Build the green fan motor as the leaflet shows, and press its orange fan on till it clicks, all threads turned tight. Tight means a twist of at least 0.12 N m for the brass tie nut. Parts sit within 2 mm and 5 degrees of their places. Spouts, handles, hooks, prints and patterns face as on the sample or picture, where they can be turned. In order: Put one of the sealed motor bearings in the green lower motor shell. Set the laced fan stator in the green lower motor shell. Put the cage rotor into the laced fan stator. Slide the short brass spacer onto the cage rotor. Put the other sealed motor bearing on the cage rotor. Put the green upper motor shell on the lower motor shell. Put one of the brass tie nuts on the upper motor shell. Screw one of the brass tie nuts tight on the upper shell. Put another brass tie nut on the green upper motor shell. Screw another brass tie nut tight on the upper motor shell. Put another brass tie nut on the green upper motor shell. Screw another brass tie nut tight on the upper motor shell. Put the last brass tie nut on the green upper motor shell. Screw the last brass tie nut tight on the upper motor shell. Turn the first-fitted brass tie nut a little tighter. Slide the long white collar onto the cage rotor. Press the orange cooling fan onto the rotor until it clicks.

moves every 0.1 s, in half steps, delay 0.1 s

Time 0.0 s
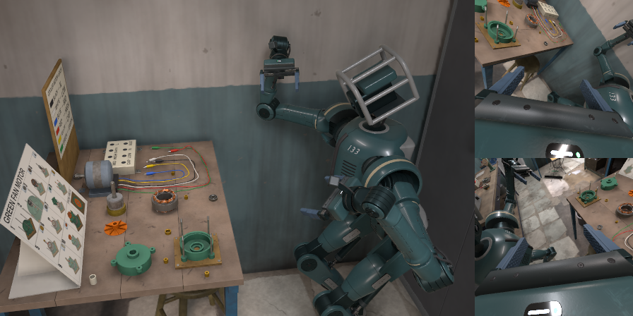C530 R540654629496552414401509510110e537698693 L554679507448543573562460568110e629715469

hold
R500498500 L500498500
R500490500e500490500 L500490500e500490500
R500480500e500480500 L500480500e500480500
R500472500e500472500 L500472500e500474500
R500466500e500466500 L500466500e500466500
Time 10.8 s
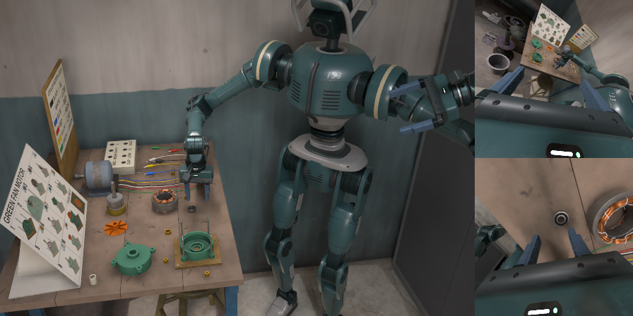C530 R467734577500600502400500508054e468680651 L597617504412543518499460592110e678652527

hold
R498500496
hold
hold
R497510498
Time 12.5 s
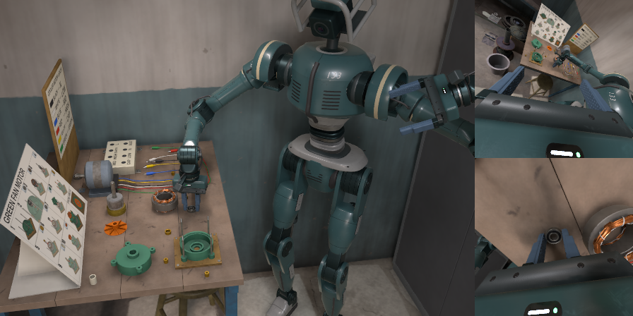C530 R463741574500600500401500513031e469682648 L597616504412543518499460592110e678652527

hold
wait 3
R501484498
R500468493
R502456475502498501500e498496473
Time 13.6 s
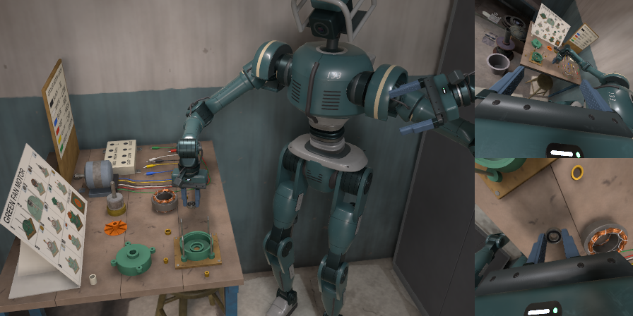C530 R464728561500600501400500510031e469680638 L597616504412543518499460592110e678652527

R513452409500494500500
R514456407500494500500
R513464404500494500500
R513482404499494502500
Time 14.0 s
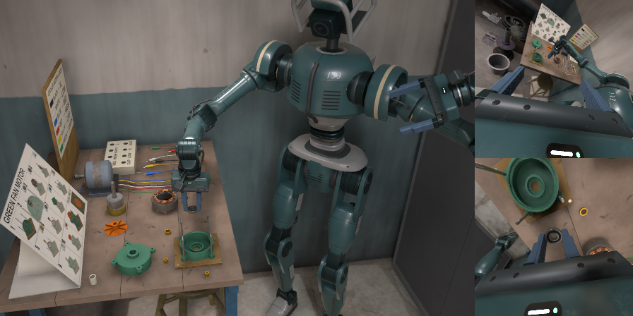C530 R467718541501600501400501505031e472673616 L597616504412543518499460592110e678652527

R513502404499496502500
R510536421500496500500
R506564445497494501500
R502570471497496501500
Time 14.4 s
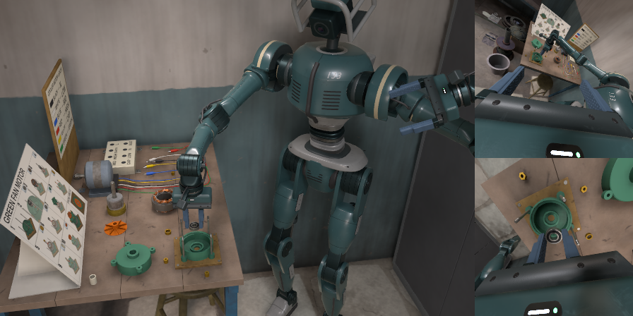C530 R469721522501600502400501501031e483664596 L597617504412543518499460592110e678652527

R500562488
R499546497499498502500
R500530500
R500516500
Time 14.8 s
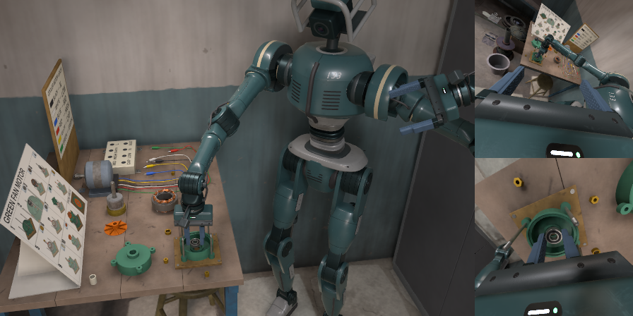C530 R469733519500600501400500499031e492664589 L597616504412543518499460592110e678652527

hold
hold
hold
R501500503501500498500
R504500505
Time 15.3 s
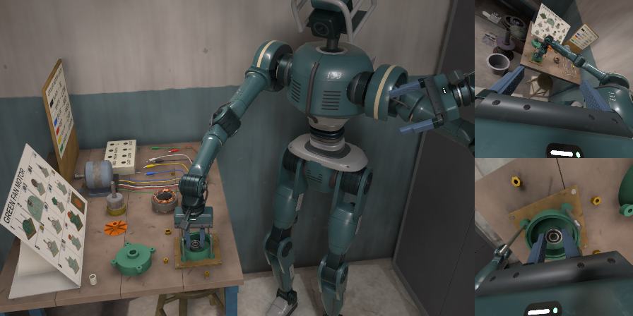C530 R469734519500600501400500499031e493664589 L597616504412543518499460592110e678652527

R506502506
R503508507
R501508503
hold
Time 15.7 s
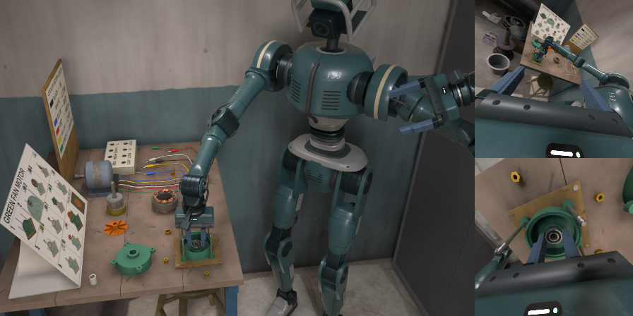C530 R470736521500600501400500499031e491666590 L597616504412543518499460592110e678652527

hold
R501500498500500500510
hold
hold
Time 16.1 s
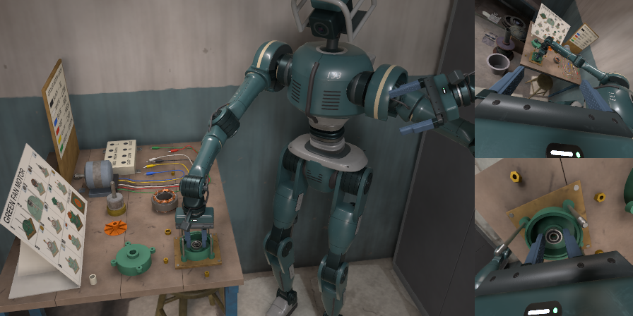C530 R470736520500600501400500499040e492666590 L597616504412543518499460592110e678652527

hold
hold
R500494500
R499486502500500500478
R499486502
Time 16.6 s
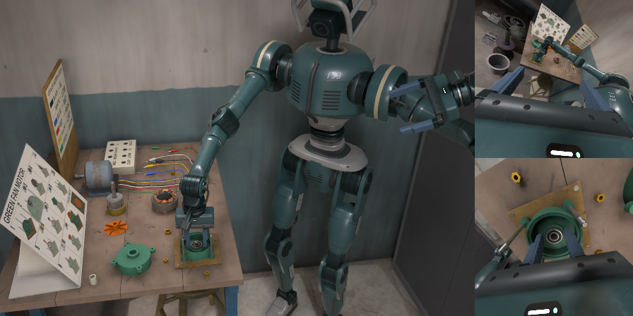C530 R470735520500600501400500499041e492666590 L597617504412543518499460592110e678652527

hold
hold
hold
hold
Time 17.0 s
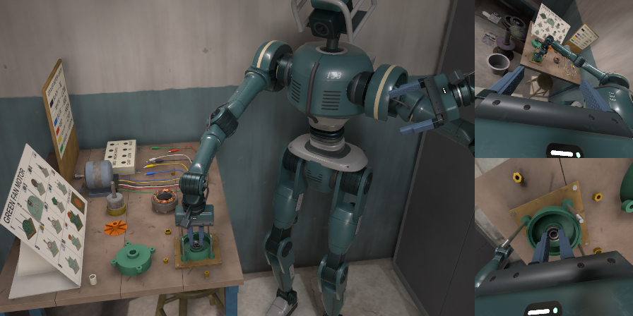C530 R470734521500600501400500499019e490666591 L597616504412543518499460592110e678652527

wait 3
R500504500
R500510500
R502518501
R502524501
R502530504
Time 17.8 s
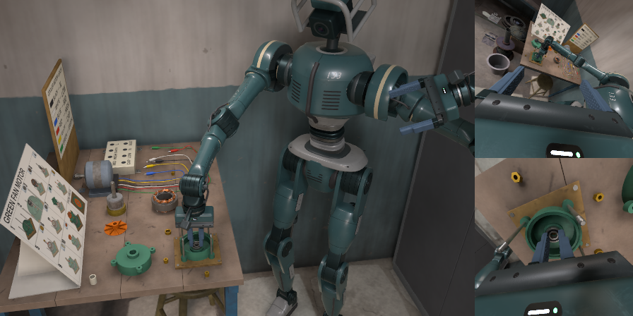C530 R470735521500600501400500499019e491666590 L597616504412543518499460592110e678652527

R503536507501500498500
R504544509
R504550509
R504552509
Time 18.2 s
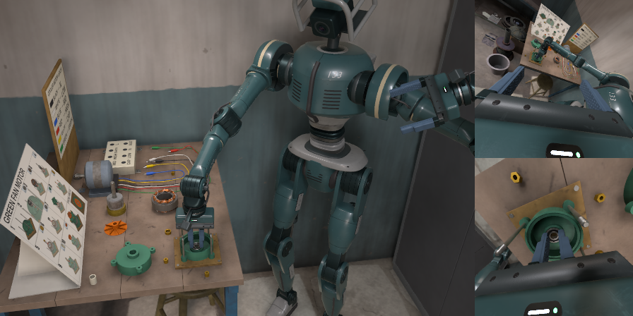C530 R470736520500600500400500499019e493665589 L598616505411543518499460592110e678652527

hold
hold
R502526508
R501502506501500498500
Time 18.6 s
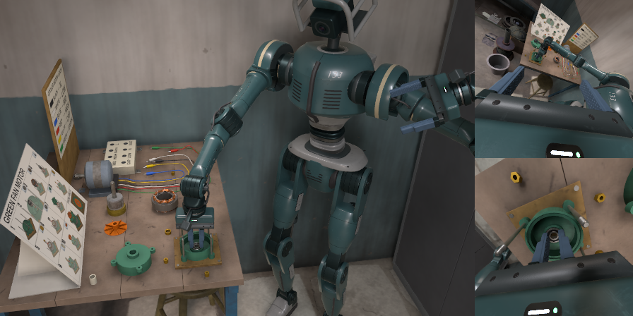C530 R470736520500600500400500499019e493665589 L598616505411543518499460592110e678652527

R499476502500500500500
R498448499499500502500
R497422501496502502500e473492516
R494410506496506502540
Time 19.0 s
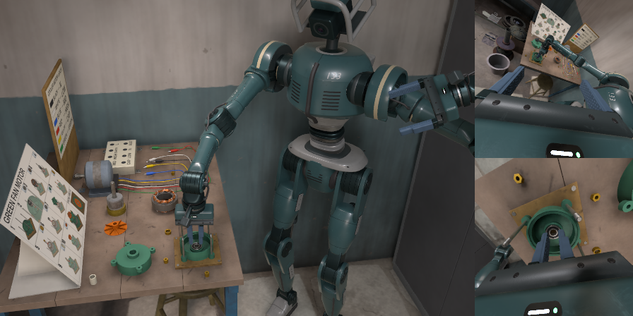C530 R470731520499600500400499499019e488666592 L597616504412543518499460592110e678652527

R485406516491514504540
R478410531485522505540
R469428553482524505540
R459452569482524505540
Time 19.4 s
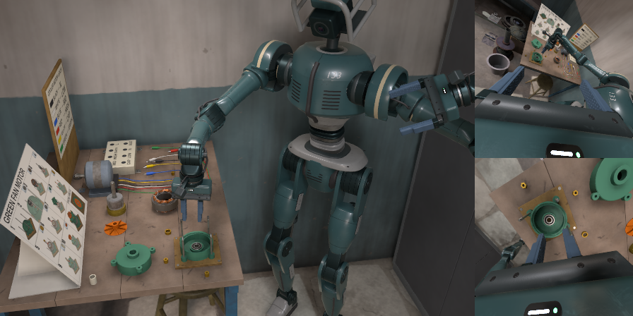C530 R467710524496600493401496509038e478665601 L597616504412543518499460592110e678652527

R451480580482526505540
R449504584482526505540e466536606
R449524584482524505540e476538608
R450536582482524505535
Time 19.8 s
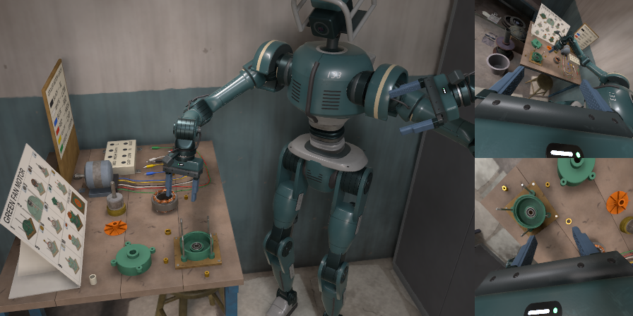C530 R457704541488597480404494529074e468671623 L597616504412543518499460592110e678652527

R451544580484526506500
R452548579484526506500
R454550577482524505500
R456550574482524505500
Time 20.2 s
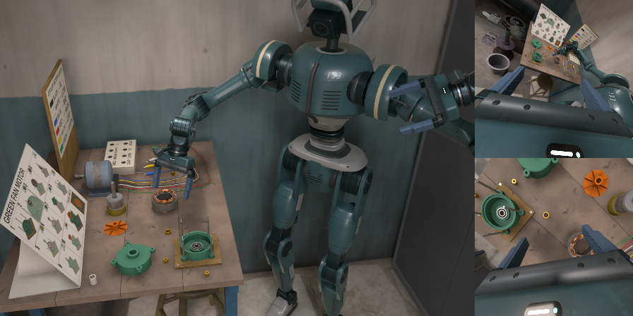C530 R447713559479593471412495547110e466677648 L597616504412543518499460592110e678652527

R461546565485520505500
R469538553490516505500
R477528540492514505500
R485520528493510503500
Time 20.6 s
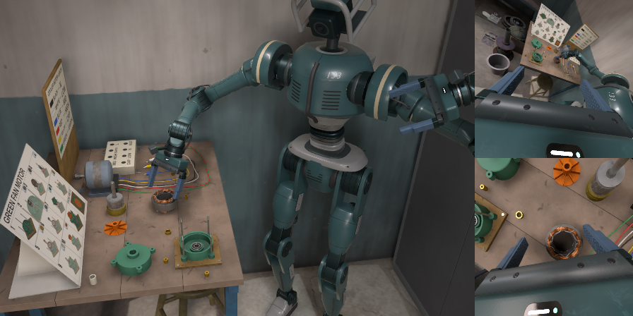C530 R438723574470589464421498561109e468676667 L597616504412543518499460592110e678652527

R491510514
R498504503
hold
hold
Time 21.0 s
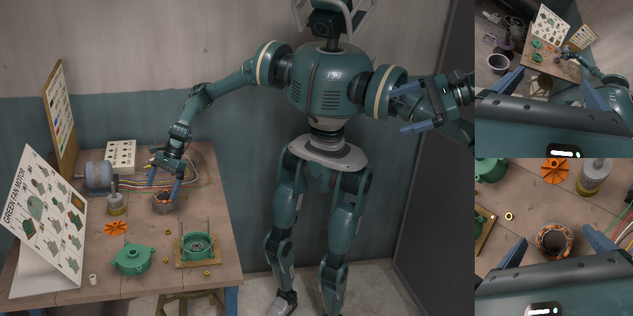C530 R436726577468587463423499564109e469676671 L597616504412543518499460592110e678652527

R505512503
R511524505
R511534505
R506536502498500499492
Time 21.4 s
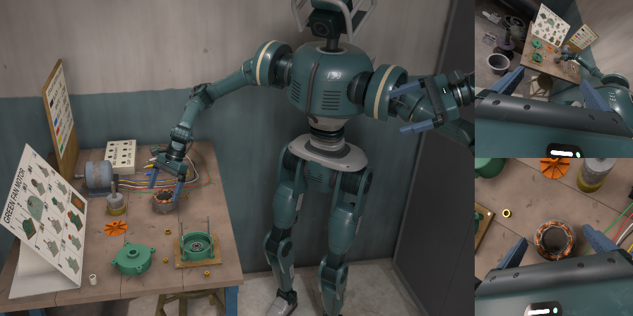C530 R438729578468587463423499564109e469676672 L597616504412543518499460592110e678652527

R502528501
R500516500
R500508500
hold
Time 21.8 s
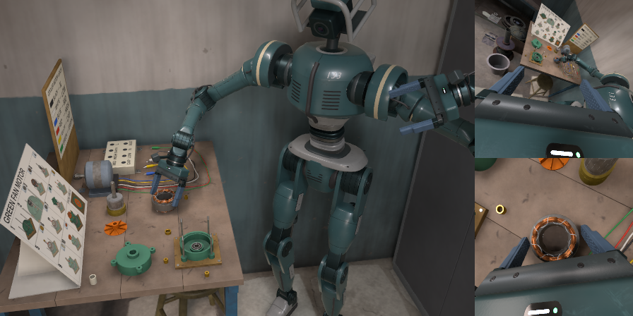C530 R438735578468587463423500564101e471678672 L597616504412543518499460592110e678652527

hold
R500500500500500500480
hold
hold
hold
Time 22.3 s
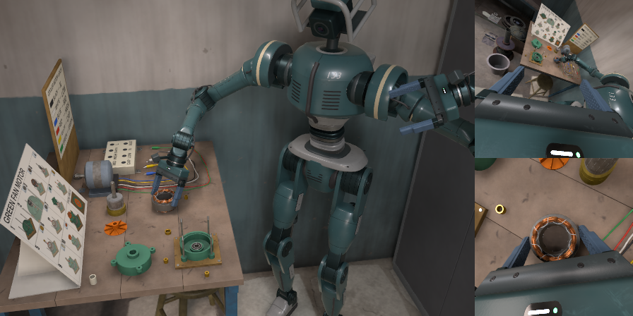C530 R438735578468587463423500564092e471679672 L597616504412543518499460592110e678652527

hold
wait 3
R500482500
R501460498
R503432488499492502500
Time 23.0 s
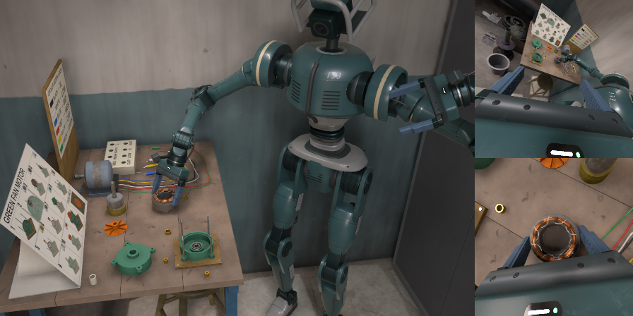C530 R439733579469588463423500564092e471678672 L597617504412543518499460592110e678652527

R512414477499484502500
R521408459499478502500
R529410443497472501500
R539422428497470501500
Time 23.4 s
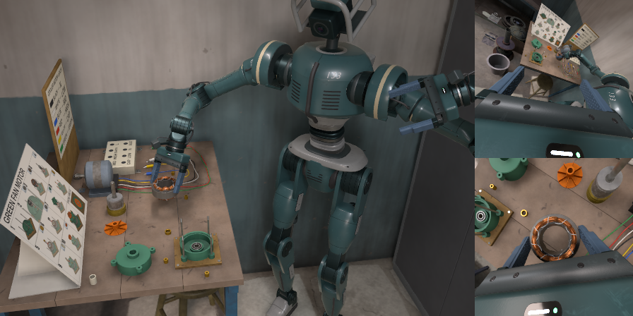C530 R442716572474588459416499554092e467674669 L597616504412543518499460592110e678652527

R544432419499472502500
R547444414500472500500
R547450411498470499500
R548458410497470501500
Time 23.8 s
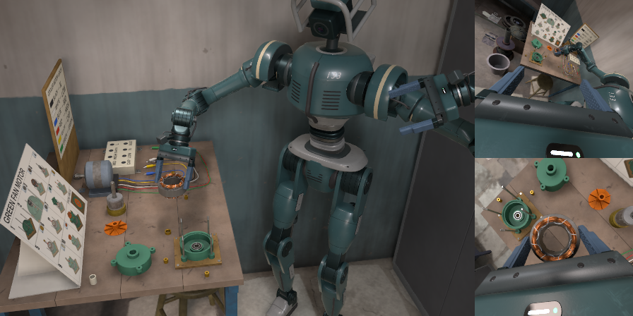C530 R451703554484588455406500533092e464674653 L597616504412543518499460592110e678652527

R552464407497472501500
R553476406500472500500
R552490407500472500500
R546520416499472502500
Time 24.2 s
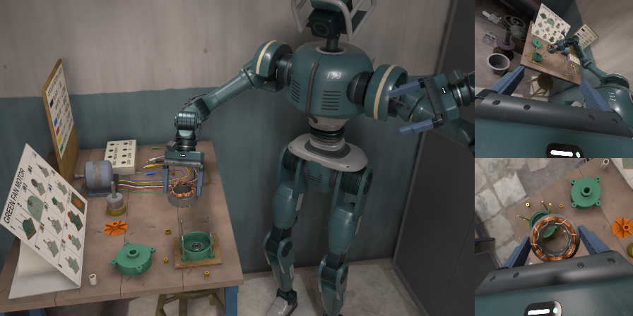C530 R462698533494588452401500512092e466673632 L597617504412543518499460592110e678652527

R540548429497470501500
R529572454498472499500
R515584476498476499500
R506578494
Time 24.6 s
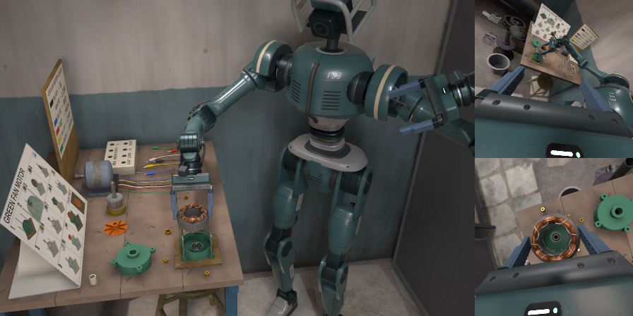C530 R469711519505587452401500490092e472675619 L597617504412543518499460592110e678652527

R501562503500496500500
R501542503
R501526503
R501510503
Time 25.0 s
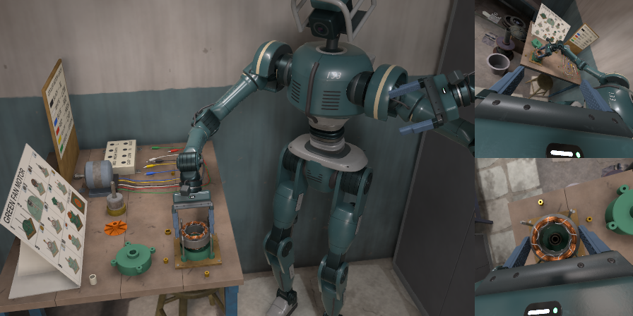C530 R470725518507588452401500485092e475679619 L597617504412543518499460592110e678652527

hold
hold
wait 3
R501492503
hold
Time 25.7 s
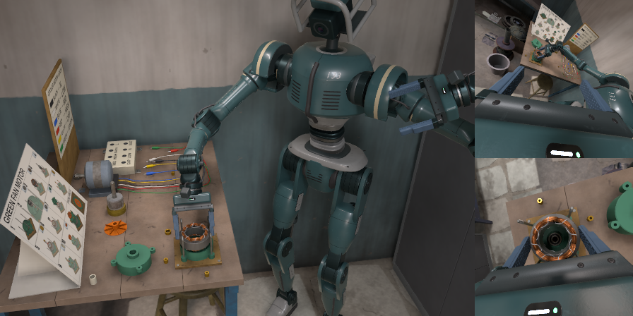C530 R470726518507588452401500486092e475680619 L597617504412543518499460592110e678652527

hold
hold
R500496500497500501500
R500500500
R500504500
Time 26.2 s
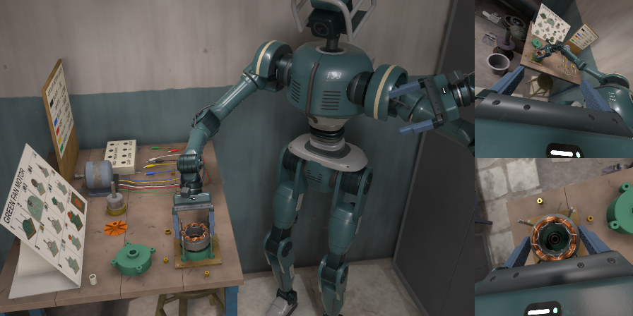C530 R470726518507587451401500486092e475680619 L597617504412543518499460592110e678652527

R501506498
R500508500e510510499
R497512501e510510499
R497514501e506506499
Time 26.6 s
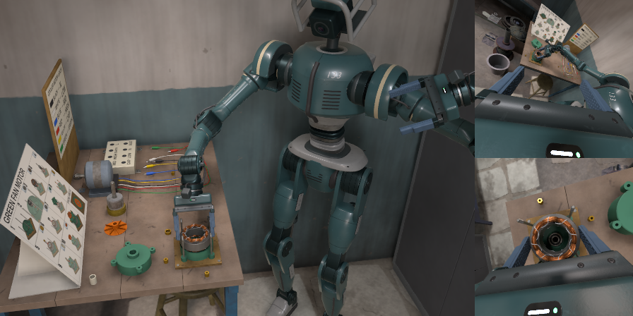C530 R470727518507587451401500486092e476681619 L597616504412543518499460592110e678652527

Re501502498
hold
hold
R498498499500500500500
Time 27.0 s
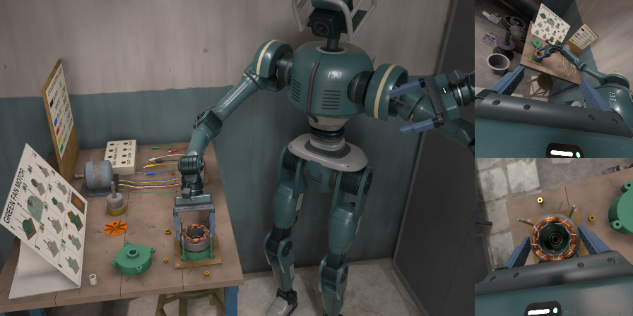C530 R470727519507587450401499486092e477681619 L597616504412543518499460592110e678652527

R497498498
hold
hold
hold
